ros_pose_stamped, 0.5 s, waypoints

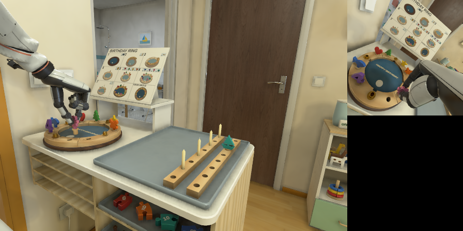R 486 297 122, 8 -1 -100, 100 -5 8, 0, tips 21 53 176, 23 77 178, 9 64 89, -15 60 80, -31 60 72. Base. Camera 53 -385 326, 84 49 -24, 51 -86 4
pose: {position: {x: 0.4861, y: 0.2972, z: 0.1221}, orientation: {x: 0.725, y: 0.687, z: 0.028, w: 0.031}}
gripper: {position: 0.0000}
thumb: {thumb_x: 0.0213, thumb_y: 0.0535, thumb_z: 0.1761}
index: {index_x: 0.0232, index_y: 0.0773, index_z: 0.1782}
middle: {middle_x: 0.0091, middle_y: 0.0645, middle_z: 0.0893}
ring: {ring_x: -0.0145, ring_y: 0.0601, ring_z: 0.0800}
little: {little_x: -0.0314, little_y: 0.0596, little_z: 0.0723}
base: {forward: 0.0000, left: 0.0000, turn_left: 0.000}

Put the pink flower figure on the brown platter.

pose: {position: {x: 0.4738, y: 0.3174, z: 0.1033}, orientation: {x: 0.724, y: 0.688, z: 0.026, w: 0.025}}
thumb: {thumb_x: 0.0223, thumb_y: 0.0630, thumb_z: 0.1734}
index: {index_x: 0.0247, index_y: 0.0686, index_z: 0.1753}
middle: {middle_x: 0.0091, middle_y: 0.0644, middle_z: 0.0890}
ring: {ring_x: -0.0148, ring_y: 0.0597, ring_z: 0.0805}
little: {little_x: -0.0308, little_y: 0.0595, little_z: 0.0721}
base: {forward: 0.0001, left: 0.0001, turn_left: 0.000}
